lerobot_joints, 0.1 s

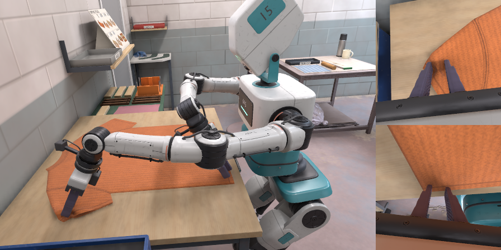R joints 102 -15 -90 72 -49 82 -75, 255 200 152, -47 17 -87, -35 -94 0, 31. L joints 97 27 -93 39 -93 66 13, 760 317 146, 50 0 -86, 0 -100 0, 30. Torso joints 215. Base. Camera 407 942 694, -3 -90 -43, -100 6 -5
{"right_j1.pos": 102.1, "right_j2.pos": -14.8, "right_j3.pos": -90.2, "right_j4.pos": 71.7, "right_j5.pos": -49.2, "right_j6.pos": 82.3, "right_j7.pos": -75.1, "right_grip.pos": 25, "left_j1.pos": 97.0, "left_j2.pos": 26.6, "left_j3.pos": -92.8, "left_j4.pos": 38.9, "left_j5.pos": -93.0, "left_j6.pos": 65.6, "left_j7.pos": 13.4, "left_grip.pos": 23, "t1.pos": 214.9, "forward.pos": 0.0, "left.pos": 0.0, "turn_left.pos": 0.0}

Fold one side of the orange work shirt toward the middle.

{"right_j1.pos": 102.0, "right_j2.pos": -14.2, "right_j3.pos": -90.3, "right_j4.pos": 72.6, "right_j5.pos": -49.2, "right_j6.pos": 82.1, "right_j7.pos": -74.9, "right_grip.pos": 20, "left_j1.pos": 96.7, "left_j2.pos": 26.3, "left_j3.pos": -92.9, "left_j4.pos": 38.8, "left_j5.pos": -93.0, "left_j6.pos": 65.6, "left_j7.pos": 13.7, "left_grip.pos": 19, "t1.pos": 214.7, "forward.pos": -0.2, "left.pos": 0.0, "turn_left.pos": 0.0}
